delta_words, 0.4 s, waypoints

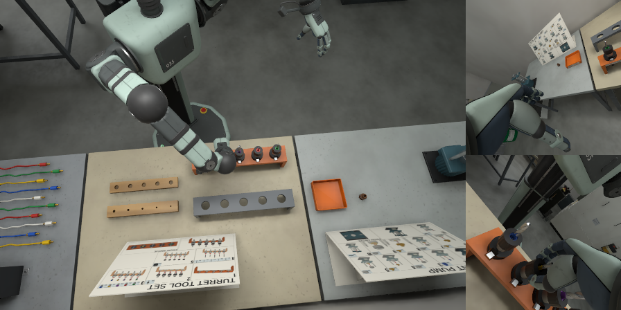R -52 937 344, 0 100 1, -13 0 99, 28, tips 12 18 105, 20 58 105, 5 59 106, -8 34 55. L 263 733 664, 0 100 0, -71 0 71, 81, tips 13 10 103, 18 -89 104, 3 -89 105, -11 -90 102. Base. Camera 1087, 0 94 34, 100 0 0

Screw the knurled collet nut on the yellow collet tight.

R left 1 cw 50 close 16t502516497i498491498m499492497r500500497 L left 1 near 1 B500500500
